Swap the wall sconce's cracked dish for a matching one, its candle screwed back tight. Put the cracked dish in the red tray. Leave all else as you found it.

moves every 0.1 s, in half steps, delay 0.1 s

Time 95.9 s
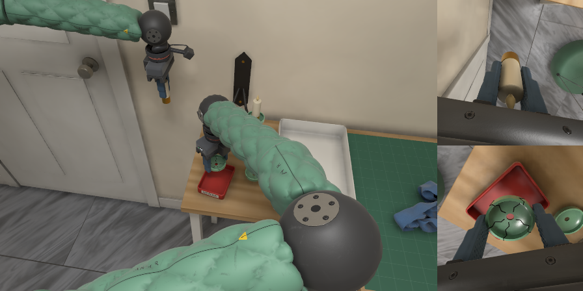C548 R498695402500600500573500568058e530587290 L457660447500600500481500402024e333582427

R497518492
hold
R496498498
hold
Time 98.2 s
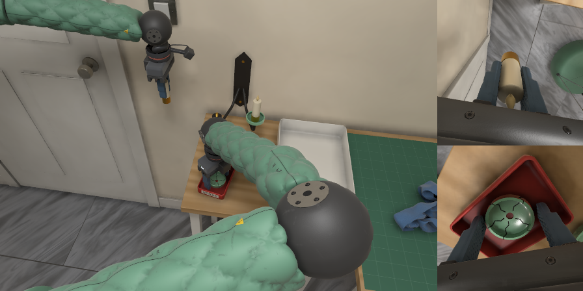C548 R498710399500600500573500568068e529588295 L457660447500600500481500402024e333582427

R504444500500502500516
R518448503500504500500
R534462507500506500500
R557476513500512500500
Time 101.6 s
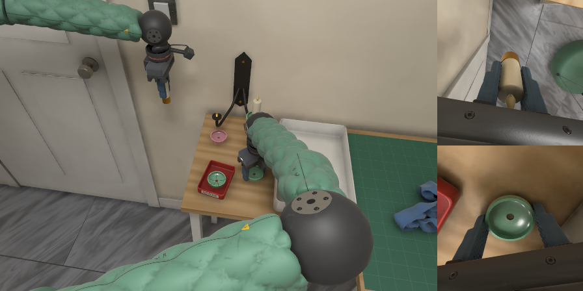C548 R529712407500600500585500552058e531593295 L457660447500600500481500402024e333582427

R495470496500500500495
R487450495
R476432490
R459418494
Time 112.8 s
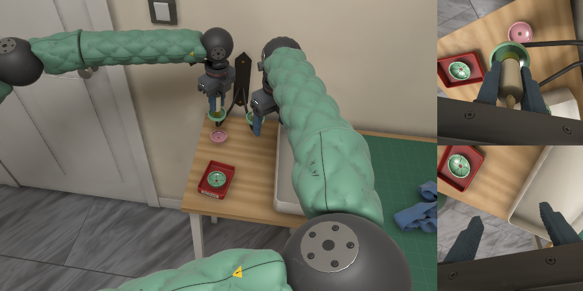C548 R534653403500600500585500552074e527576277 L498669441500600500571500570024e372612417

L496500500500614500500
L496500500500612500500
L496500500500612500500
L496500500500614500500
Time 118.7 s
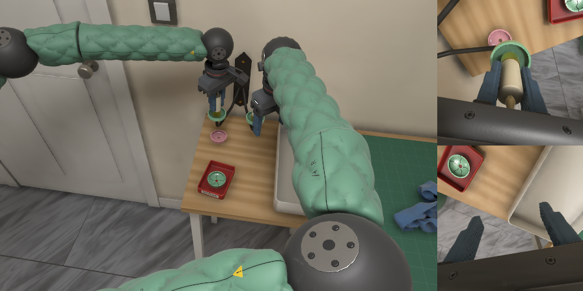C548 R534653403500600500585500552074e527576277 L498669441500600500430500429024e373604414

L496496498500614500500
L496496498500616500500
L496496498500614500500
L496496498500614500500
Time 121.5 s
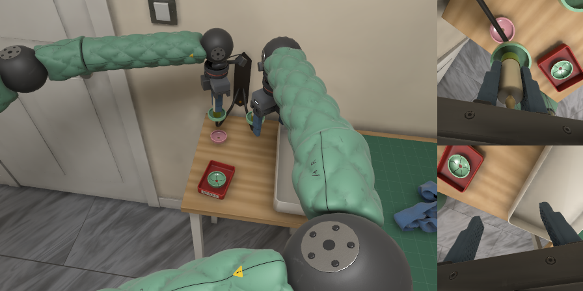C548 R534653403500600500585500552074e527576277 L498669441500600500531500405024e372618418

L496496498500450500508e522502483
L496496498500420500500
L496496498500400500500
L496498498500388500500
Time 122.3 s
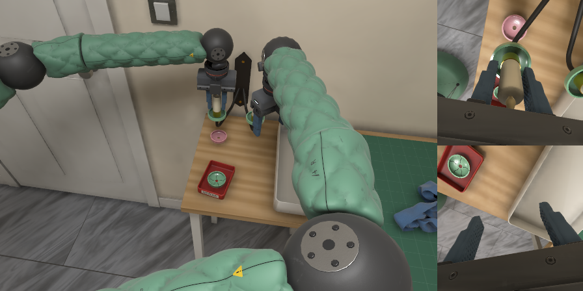C548 R534653403500600500585500552074e527576277 L498669441500600500600500491032e372616418

L498496499500388500500
L498496499500384500500
L496496498500386500500
L494496498500388500500
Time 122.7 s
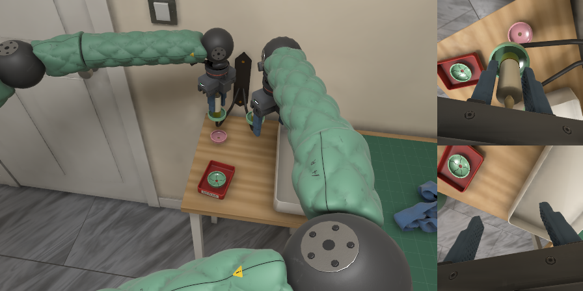C548 R534653403500600500585500552074e527576277 L498669441500600500565501576032e372614417

L496498498502390501500
L496498498502388501500
L497496497501386498500
L497494497501386498500e521502485
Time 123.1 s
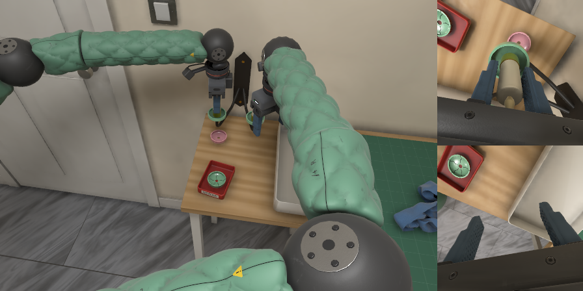C548 R534653403500600500585500552074e527576277 L498670441499600500489500599032e372613417

L496496498500386500500
L496496498500388500500
L496498498500388500500
L496496498500386500500
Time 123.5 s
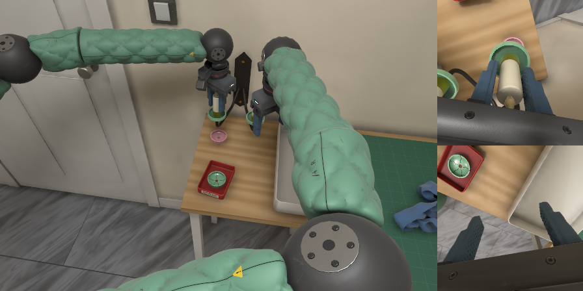C548 R534653403500600500585500552074e527576277 L498669441500600500419500558032e372610416

L498496499500388500500
L498496499500388500500e526498478
L496496498500386500500
L497494497502386501500
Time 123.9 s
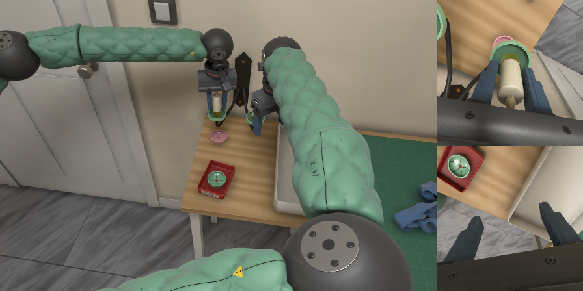C548 R534653403500600500585500552074e527576277 L498670441500600500402500479032e372607415

L497496497500386500500
L496496498500388500500
L496498500500392500500
L496496498500410500500
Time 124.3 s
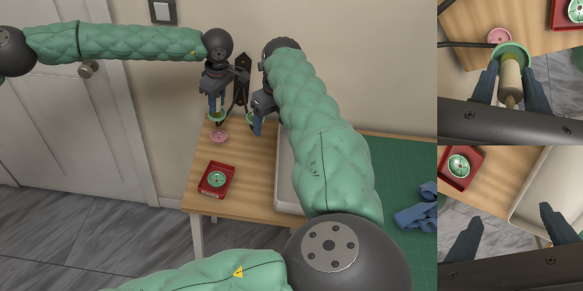C548 R534653403500600500585500552074e527576277 L498669441500600500450500413032e373603414

L496496498500440500487
L496496498500490500500
L496496498500538500500
L496496498500576500500
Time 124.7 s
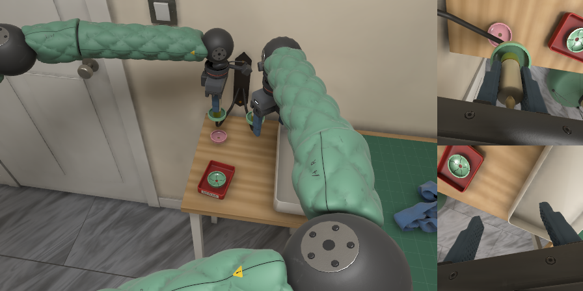C548 R534653403500600500585500552074e527576277 L498669441500600500476500403024e373601413

L496496498501600498500
L496496498500614500493
L496496498500614500504
L496496498500612500500
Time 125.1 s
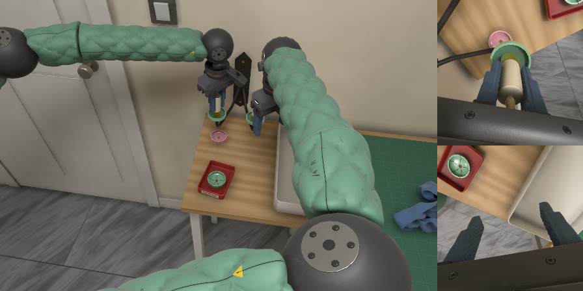C548 R534653403500600500585500552074e527576277 L498669441500600500417500445024e373604414

L496496498500612500500
L496496498500616500500
L496496498500614500500
L496496498500614500500
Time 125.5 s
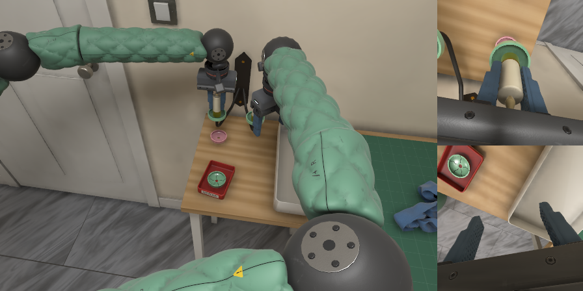C548 R534653403500600500585500552074e527576277 L498669441500600500403500523024e372608416

L496496498500616500500
L496496498500612500500
L496496498500612500500
L496496498500614500500
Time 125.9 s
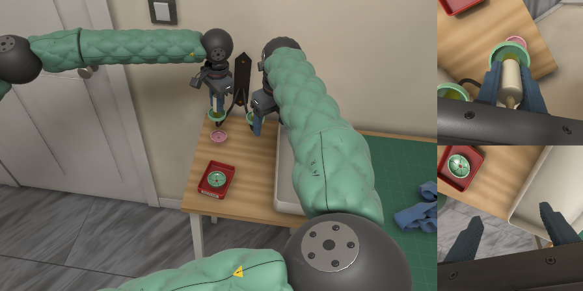C548 R534653403500600500585500552074e527576277 L498669441500600500452500588024e372611417

L496496498500616500500
L496496498500614500500
L496496498500614500500
L496496498500614500500
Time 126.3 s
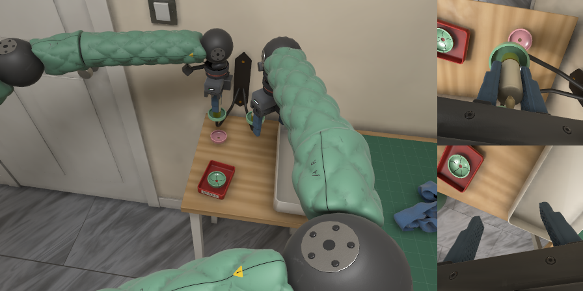C548 R534653403500600500585500552074e527576277 L498670441500600500524500597024e372613417

L496496498500614500500
L496496498500612500500
L496498498500612500500
L496498498500612500500
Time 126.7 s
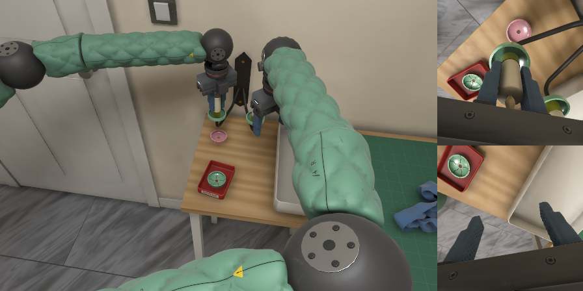C548 R534653403500600500585500552074e527576277 L498670441500600500588500548024e372615418

L496498498500614500500
L496498498500614500500
L496498498500612500500
L496498498500614500500
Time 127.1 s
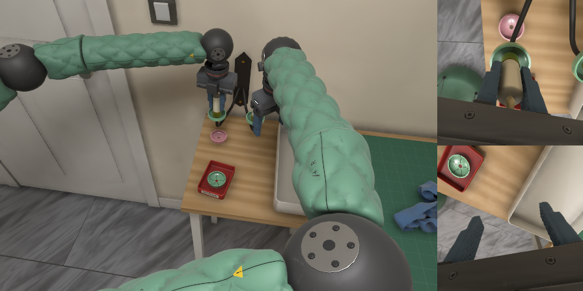C548 R534653403500600500585500552074e527576277 L498670441500600500594500467024e372617418

L496498498500612500500
L496498498500590500500
L496496498500564500500
L496496498500534500500
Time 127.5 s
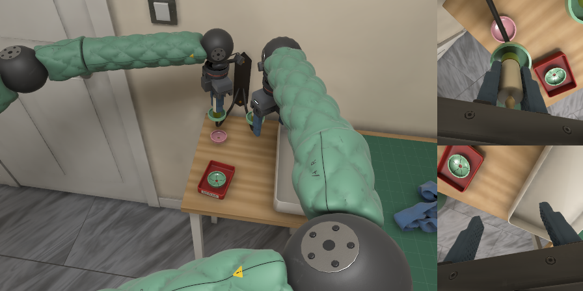C548 R534653403500600500585500552074e527576277 L498670441500600500540500408024e372618418

L496496498500512500500
hold
hold
L496496498500476500510
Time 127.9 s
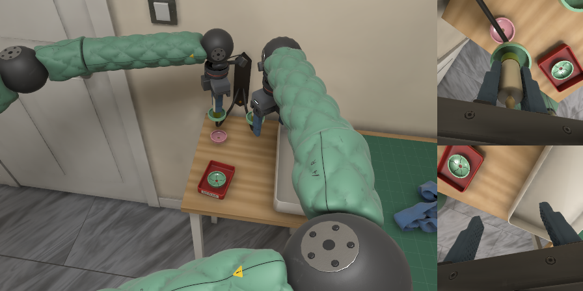C548 R534653403500600500585500552074e527576277 L498670441500600500531500405024e372619418

L496496498500450500508e522502483
L496496498500420500500
L496496498500398500500
L496498498500390500500
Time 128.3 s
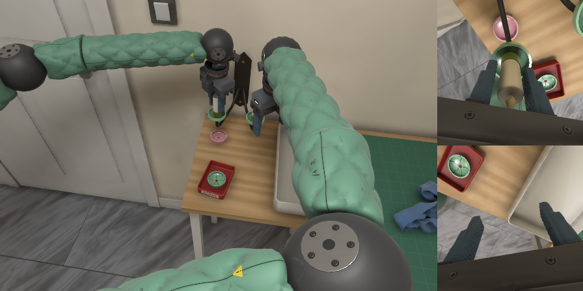C548 R534653403500600500585500552074e527576277 L498670441500600500568500427034e372617418

L496496498500388500500
L497496497500386500500
L497496497500386500500
L496496498501388498500
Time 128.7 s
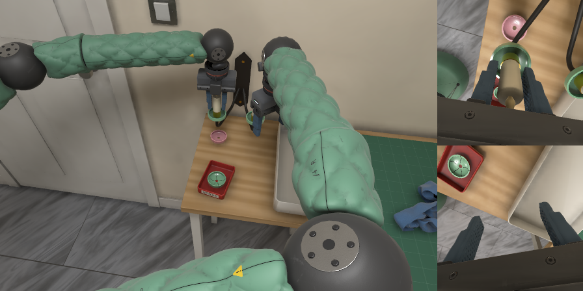C548 R534653403500600500585500552074e527576277 L498670441500600500600500491032e372616418

L496496498503388499500
L496496498500388500500
L496496498500388500500
L496498498500386500500
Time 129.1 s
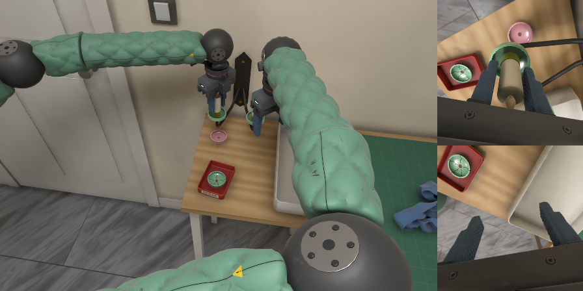C548 R534653403500600500585500552074e527576277 L498670441500600500566500575032e372614417

L497498497500386500500
L496496498500388500500
L496496498501386498500
L496496498501388498500e524498484
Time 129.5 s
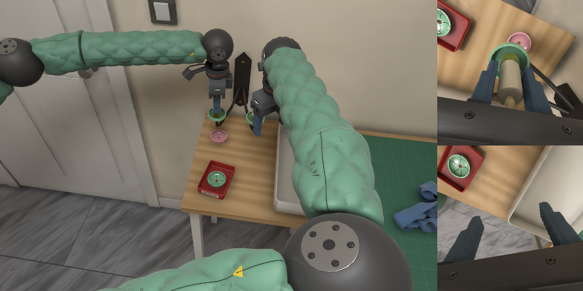C548 R534653403500600500585500552074e527576277 L498670441499600500498500600032e372613417

L496496498500388500500
L498494499500386500500
L496496498500388500500
L496496498500386500500
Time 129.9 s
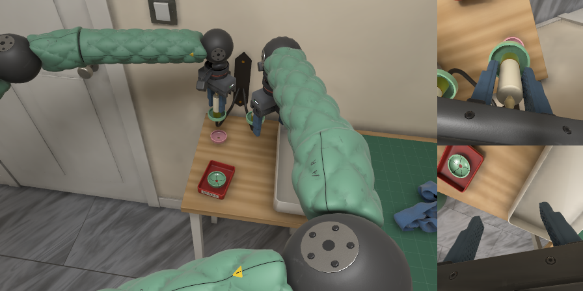C548 R534653403500600500585500552074e527576277 L498670441500600500425500567032e372609416

L496496498500388500500
L496496498500386500500
L497496497500384500500
L497498497500386500500
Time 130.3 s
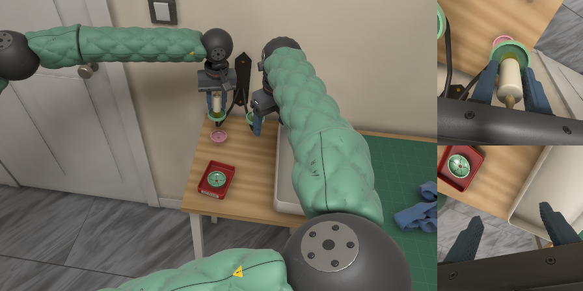C548 R534653403500600500585500552074e527576277 L498670441500600500401500489032e372607416

L496498498500386500500
L496496498500388500500
L496496498500392500500
L496496498500412500500
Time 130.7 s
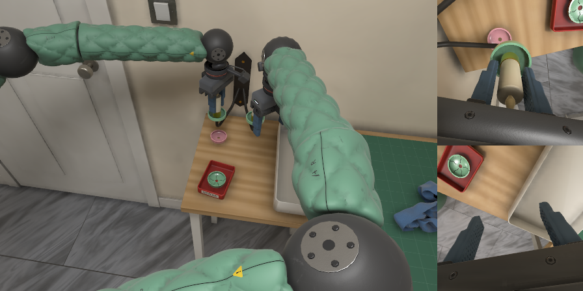C548 R534653403500600500585500552074e527576277 L498670441500600500449500414032e373604415

L496496498500440500487
L496496498500488500500
L498496499500536500500
L498496499500576500500
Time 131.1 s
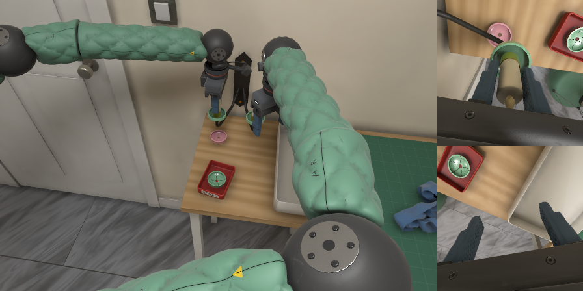C548 R534653403500600500585500552074e527576277 L498670441500600500476500403024e373602414

L496496498500602500500
L496496498500614500500
L496496498500616500493
L496496498500614500504
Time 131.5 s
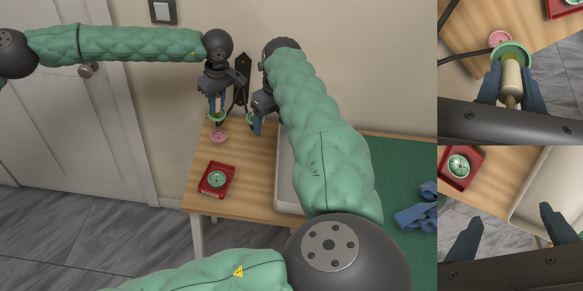C548 R534653403500600500585500552074e527576277 L498670441500600500417500444024e373605415

L496496498500612500500
L496496498500614500500
L497496497500614500500
L496496498500612500500
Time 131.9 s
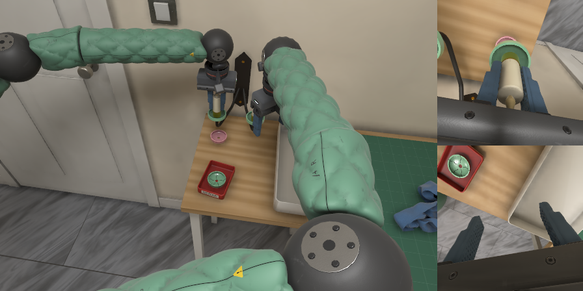C548 R534653403500600500585500552074e527576277 L498670441500600500401500514024e372609416

L496496498500614500500
L496496498500616500500
L496496498500612500500
L496496498500612500500
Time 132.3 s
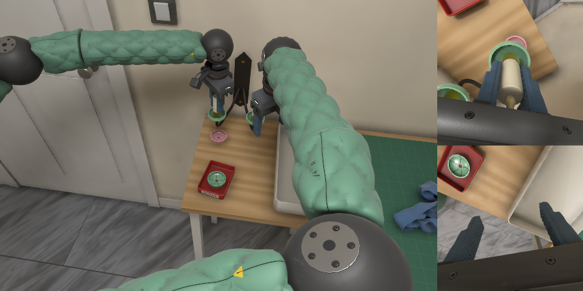C548 R534653403500600500585500552074e527576277 L498670441500600500444500583024e372611417

L494496498500612500500
L494496498500614500500
L496496498500612500500e526518485
L496496498500614500500
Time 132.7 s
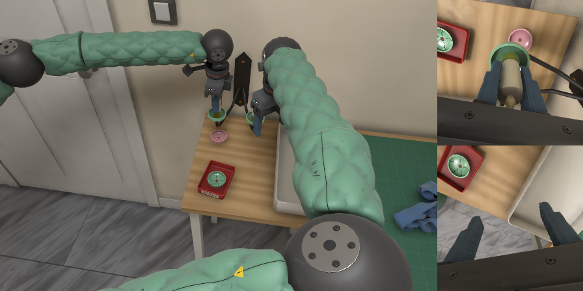C548 R534653403500600500585500552074e527576277 L498670441500600500533500594024e372614418

L496496498500616500500
L496496498500614500500
L496496500500616500500
L496496500500614500500
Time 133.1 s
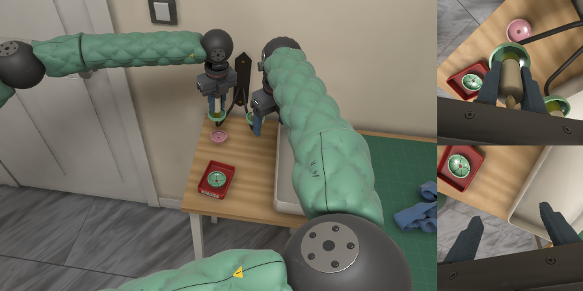C548 R534653403500600500585500552074e527576277 L498670441500600500592500538024e372615418

L496496500500612500500
L496496498500612500500
L496496498500614500500
L496496498500616500500
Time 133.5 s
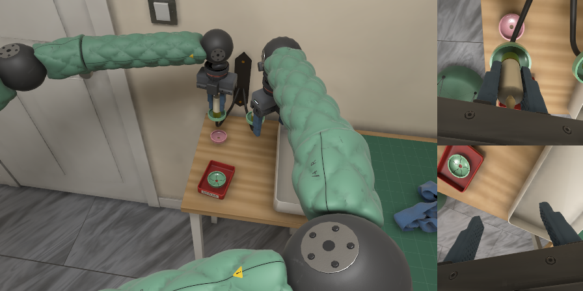C548 R534653403500600500585500552074e527576277 L498670441500600500595500468024e372617418

L496496498500612500500
L496496498500588500500
L496496498500564500500
L496496498500534500500
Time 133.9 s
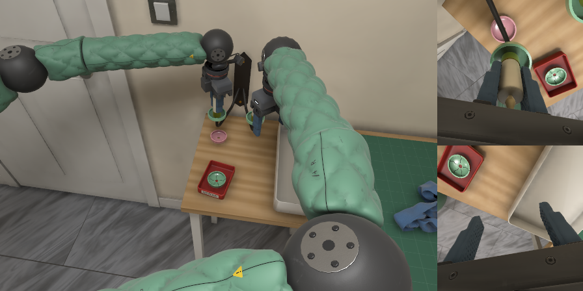C548 R534653403500600500585500552074e527576277 L498670441500600500545500411024e372618418

hold
hold
L496496498500478500510
L496496498500454500508
